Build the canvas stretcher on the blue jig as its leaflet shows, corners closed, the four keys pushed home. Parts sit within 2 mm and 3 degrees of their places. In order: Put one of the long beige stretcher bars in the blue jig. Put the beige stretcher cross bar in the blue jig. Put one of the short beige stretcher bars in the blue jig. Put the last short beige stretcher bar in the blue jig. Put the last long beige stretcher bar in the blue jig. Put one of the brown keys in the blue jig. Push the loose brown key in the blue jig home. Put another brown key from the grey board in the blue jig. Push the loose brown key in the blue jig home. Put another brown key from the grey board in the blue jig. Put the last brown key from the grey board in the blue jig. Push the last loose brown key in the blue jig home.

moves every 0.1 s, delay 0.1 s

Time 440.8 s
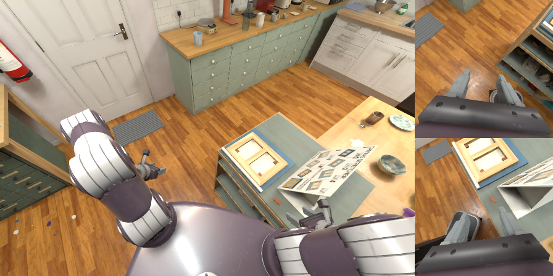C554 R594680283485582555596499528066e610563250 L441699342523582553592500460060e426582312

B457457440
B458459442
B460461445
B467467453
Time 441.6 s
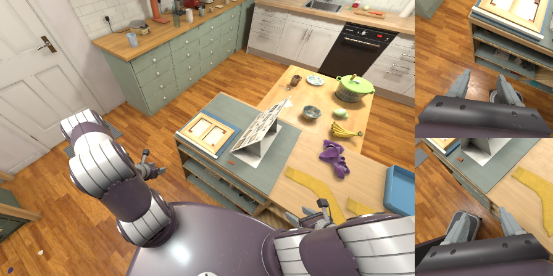C554 R592680285484582555596500528066e607563255 L439698344522582553592501461060e423582316

B502483484
B503470472
B503458461
B502449452
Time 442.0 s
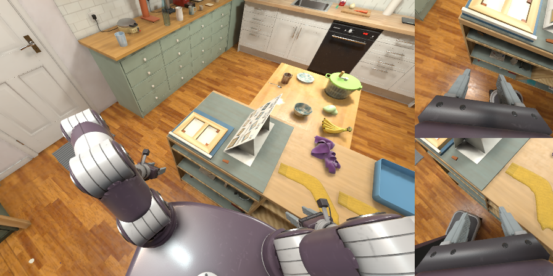C554 R595679283485583555596499528066e614563251 L442699342523582553592499460060e429582313

B502443447
B502440443
B502441443
B502444447
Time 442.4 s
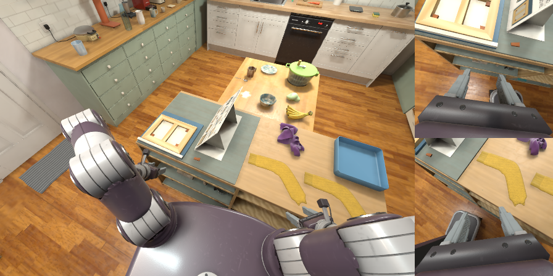C554 R593680284484582555596500528066e608563253 L440698343522582553592500461060e424582314

B502450453
B502459461
B502470471
B501484484
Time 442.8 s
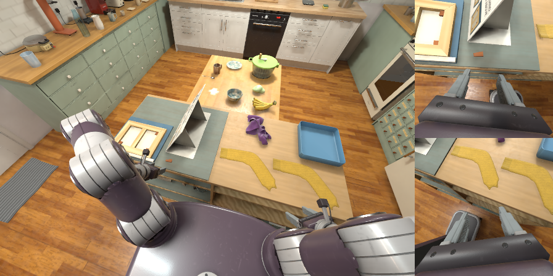C554 R592680284484582555596500528066e608563253 L439698343522582553592501461060e423582314

hold
hold
hold
hold
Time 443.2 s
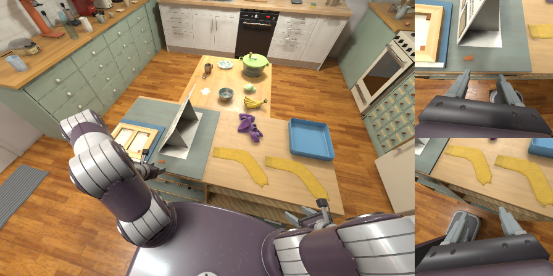C554 R592680284485582555596499528066e609563253 L439698343522582553592500461060e424582314

L504498499500500500500
hold
hold
hold
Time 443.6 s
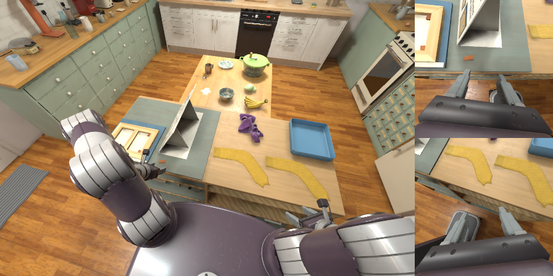C554 R593680284484582555596500528066e609563253 L440698343523582553592500461060e424582314

L495507510500496500500
L492515521500492500500
L490521530500488500500
L488525536500485500500
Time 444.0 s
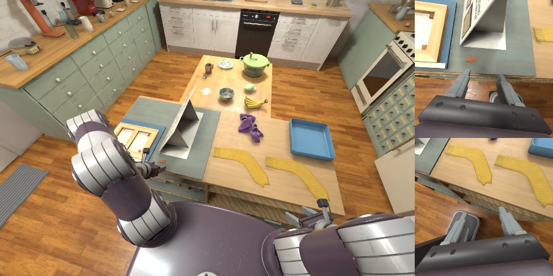C554 R593680284485582555596499528066e609563253 L439702348520582554594500466060e426585317

L487525535500485500500
L488523531501486500500
L491517523501489500500
L493510515500493501500
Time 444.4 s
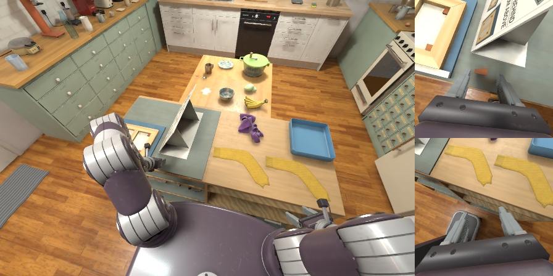C554 R593680284485582555596499528066e609563253 L433713363508582557599499487060e430597325

L496505509500495501500
L498503504
hold
hold
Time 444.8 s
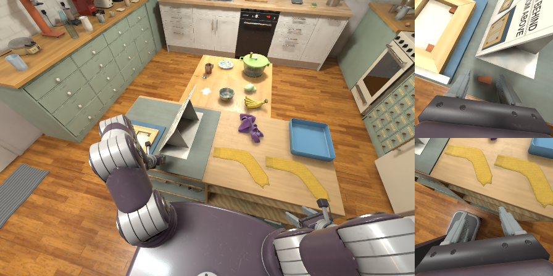C554 R593680284485582555596499528066e609563253 L431717368503582557600500494060e432601328

L500499500
hold
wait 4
L501499499
hold
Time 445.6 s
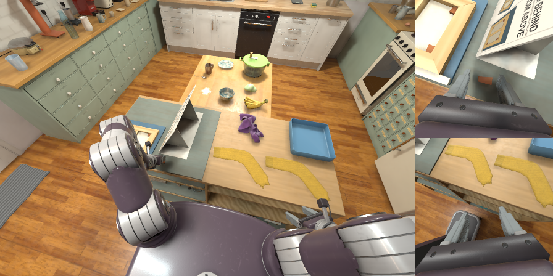C554 R593680284485582555596499528066e609563253 L431717368503582557600500495060e432601328

hold
hold
L503507501500500500505
L506515502
L505517502
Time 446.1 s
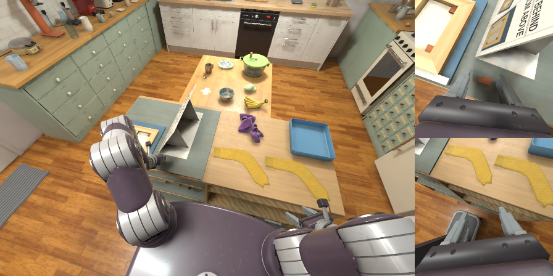C554 R593680284485582555596499528066e609563253 L432718368503582557600500495064e433602328

L503516501
L502513500
L501508499
L500503499500500500503
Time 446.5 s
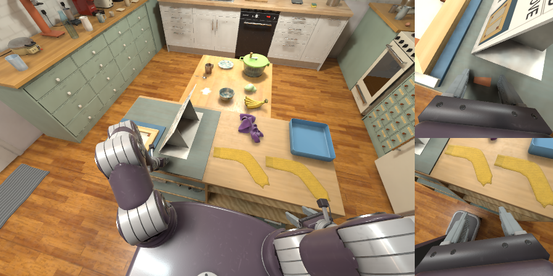C554 R593680284485582555596499528066e609563253 L434726369503582557600500495065e434609329

hold
L500499499500500500494
L500499499500500500460
L500499499500500500460
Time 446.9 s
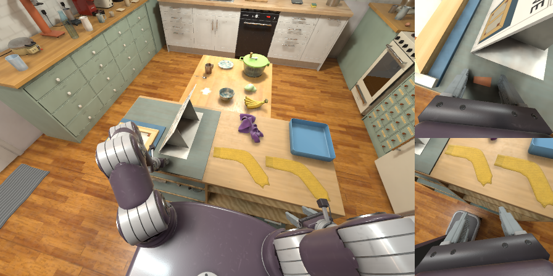C554 R593680284485582555596499528066e609563253 L434727369503582557600500495068e434610329

L500499500501500500461
hold
L499499499500500500500
hold
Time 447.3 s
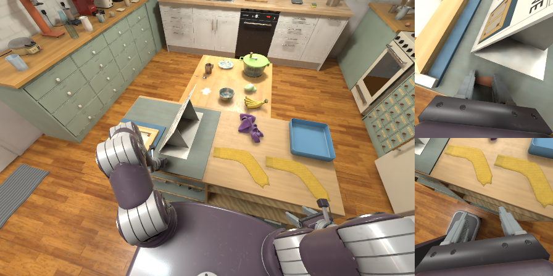C554 R593680284485582555596499528066e609563253 L434726369503582558600500495039e434610329

L500499499
hold
hold
L500487499
L501476498500501500500
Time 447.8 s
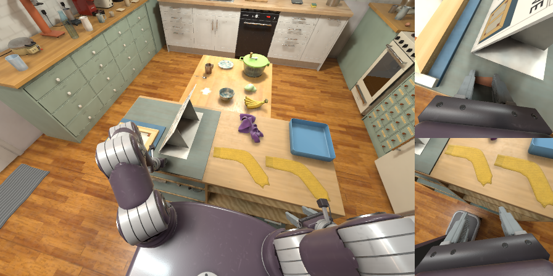C554 R593680284485582555596499528066e609563253 L434726369503582557600500495039e434610329

L507473494500504500500
L514474489500508500500
L521478483500512499500
L528483478500516499500
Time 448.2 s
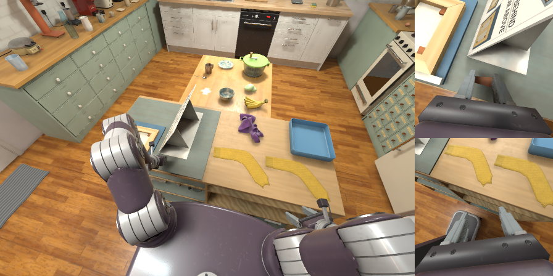C554 R593680284485582555596500528066e609563253 L438714366508582557599501486039e435599328

L530486477500517500500
L531487475500518500500
L531488475500518499500
L531489475499518499500
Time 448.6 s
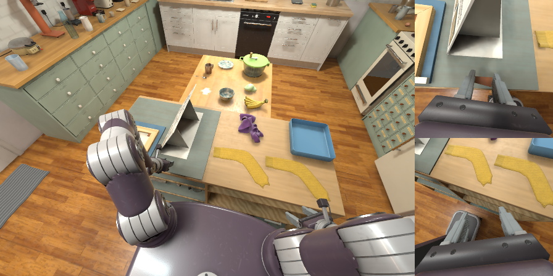C554 R593680284485582555596499528066e609563253 L451708355521582553592501462039e437592325

L531491474499518499500
L531492474500518499500
L531493474500518499500
L530494474500518499500
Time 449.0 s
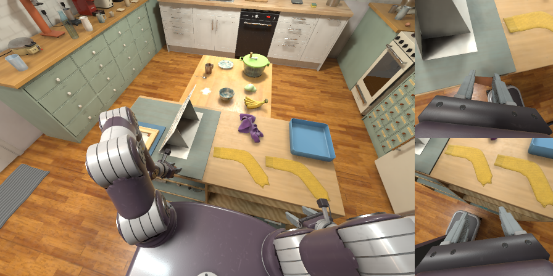C554 R593680284485582555596499528066e609563253 L464704345535582545579500439039e440588324

L528495476500517499500
L525495479500515499500e510498503
L518496484500511500500e508499504
L512498489500507500500
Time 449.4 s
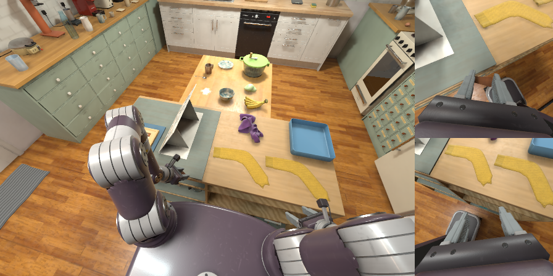C554 R593680284485582555596500528066e609564253 L475702335545582536563500422039e445587324

L506499494
L501499498
hold
hold
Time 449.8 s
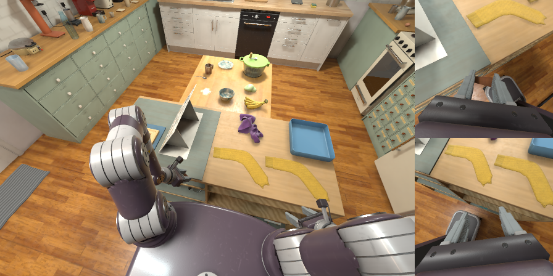C554 R593681284485582555596500528066e609564253 L477702333546582534559500420039e446587325

hold
B500503500
B501509500
B501515500
B502521500
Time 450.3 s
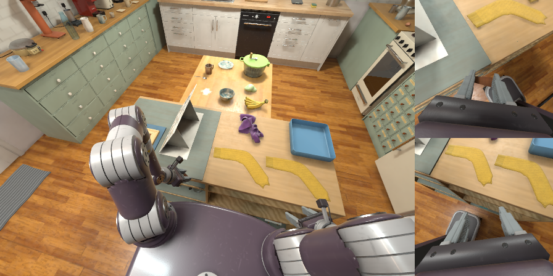C554 R592681284484582555596500528066e608564253 L477702333546582534560500420039e445587325

B502527500
B503532500
B503538500
B503543500
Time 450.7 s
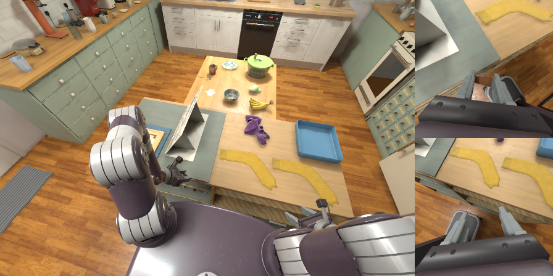C554 R592681284484582555596500528066e609564253 L477702333546582534560500420039e446587325

B504548500
B505552500
B505557500
B504560500
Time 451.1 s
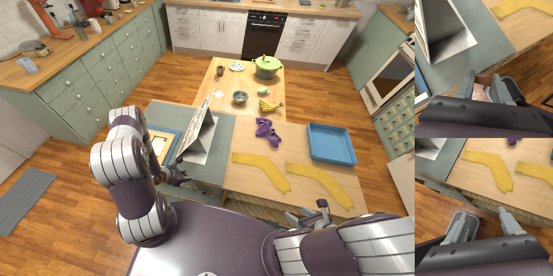C554 R592681284484582555596500528066e609564253 L477702333546582534560500420039e445587325

B505563500
B505565500
B505567500
B506569500
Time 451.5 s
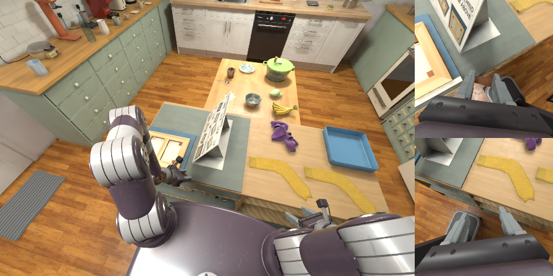C554 R593681284484582555596500528066e609564253 L477702333546582534560500420039e446587325

B506571500
B506572501
B506571501
B506572500
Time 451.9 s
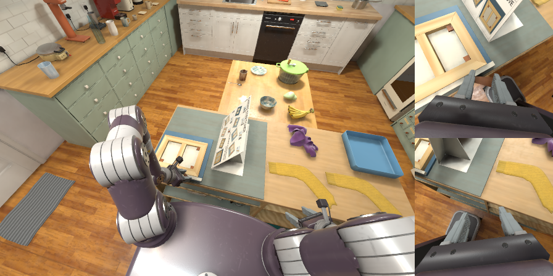C554 R593681284485582555596500528066e610564253 L477703333546582534560500420039e446587325

B506570500
B505568500
B505566500
B505564500
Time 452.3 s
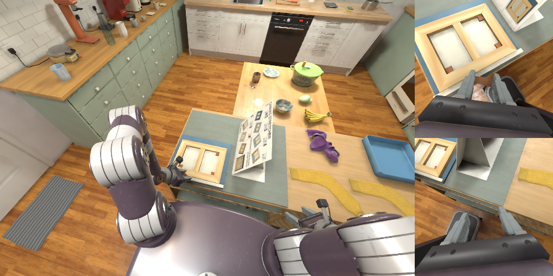C554 R593681284485582555596499528066e610564253 L478703333546582534559500420039e447587325

B505561500
B505559500
B505554500
B504549500
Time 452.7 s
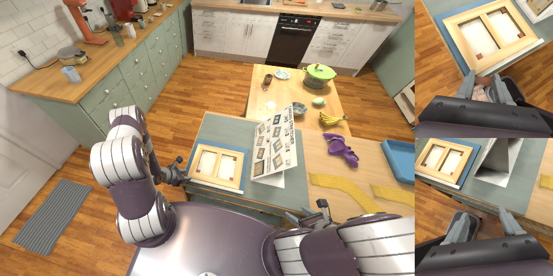C554 R593681284485582555596499528066e610564253 L478703333546582534560500420039e447587325

B503544500
B503539500
B503534500
B502528500
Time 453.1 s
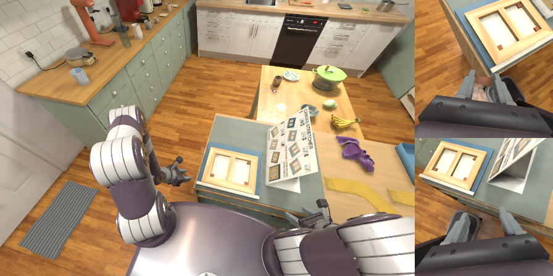C554 R593681284485582555596499528066e610564253 L478703333546582534559500420039e447587325

B502522500
B502516500
B501511500
hold
